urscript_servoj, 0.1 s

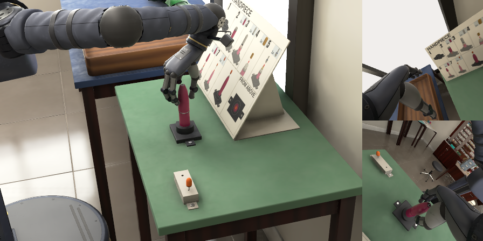R joints 108 52 -120 84 116 -111 -158, 452 -378 115, 0 0 -100, -99 -12 0, 34, tips 15 22 125, 24 71 126, 6 72 126, -10 40 66, -21 39 60. L joints 115 15 -82 97 79 -96 80, 508 -24 334, 0 0 -100, -100 0 0, 96, tips 15 12 123, 21 -106 124, 4 -106 125, -13 -107 122, -28 -104 102. Torso joints 604. Base. Camera -37 -1609 822, 31 80 -51, 92 -39 -6
servoj([1.8813, 0.9115, -2.0898, 1.4740, 2.0288, -1.9293, -2.7582]) # right
rq_move(164) # right
set_thumb([0.015, 0.022, 0.125]) # right
set_index([0.024, 0.071, 0.126]) # right
set_middle([0.006, 0.072, 0.126]) # right
set_ring([-0.010, 0.040, 0.066]) # right
set_little([-0.021, 0.039, 0.060]) # right
servoj([2.0065, 0.2655, -1.4352, 1.6881, 1.3778, -1.6726, 1.3993]) # left
rq_move(0) # left
set_thumb([0.015, 0.012, 0.123]) # left
set_index([0.021, -0.106, 0.124]) # left
set_middle([0.004, -0.106, 0.125]) # left
set_ring([-0.013, -0.107, 0.122]) # left
set_little([-0.028, -0.104, 0.102]) # left
set_torso([0.604])
set_base([0.000, 0.000, 0.0000])

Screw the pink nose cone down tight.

servoj([1.8806, 0.9120, -2.0898, 1.4720, 2.0306, -1.9287, -2.7543]) # right
rq_move(174) # right
set_thumb([0.015, 0.026, 0.125]) # right
set_index([0.024, 0.066, 0.126]) # right
set_middle([0.006, 0.067, 0.126]) # right
set_base([0.000, 0.000, 0.0002])
